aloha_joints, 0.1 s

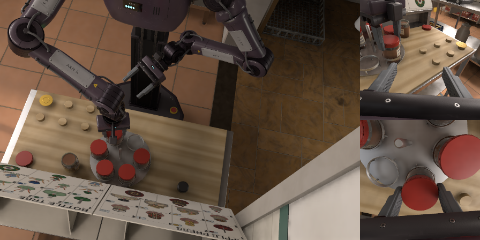R joints 83 16 -110 90 -68 -7 145, 434 -30 966, 0 0 -100, 33 -94 0, 58. L joints 20 46 -119 123 65 -13 -165, 251 -3 1011, 71 -61 -34, -65 -76 0, 79. Torso joints 900. Base. Camera 948 139 2227, -44 4 -90, -16 98 13
[0.356, 0.798, -2.077, 2.153, 1.141, -0.219, -2.884, 0.72, 1.449, 0.271, -1.917, 1.571, -1.189, -0.115, 2.530, 0.53, 0.900, 0.000, 0.000, 0.000]

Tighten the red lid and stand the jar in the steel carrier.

[0.357, 0.798, -2.077, 2.153, 1.140, -0.220, -2.883, 0.72, 1.447, 0.271, -1.920, 1.570, -1.187, -0.119, 2.529, 0.67, 0.900, 0.000, 0.000, 0.000]
